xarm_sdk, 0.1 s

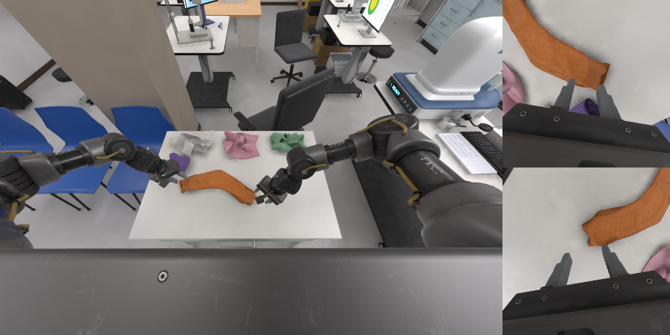R 404 -47 870, 14 34 -93, 60 72 35, 55. L 486 325 878, 14 -28 -95, -31 90 -31, 40. Base. Camera 119 1 1553, 53 0 -85, 0 -100 0
right.set_servo_cartesian([404.2, -47.3, 869.7, 159.2, -5.7, 142.5])
right.set_gripper_position(429)
left.set_servo_cartesian([485.9, 325.2, 877.6, -162.0, 2.3, -160.3])
left.set_gripper_position(312)
base.move(0.0, 0.0, 0.0)

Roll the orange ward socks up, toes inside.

right.set_servo_cartesian([412.0, -60.2, 872.7, 161.3, -8.5, 142.7])
right.set_gripper_position(460)
left.set_servo_cartesian([485.8, 305.3, 885.4, -161.9, 0.0, -150.8])
base.move(0.1, 0.0, 0.0)
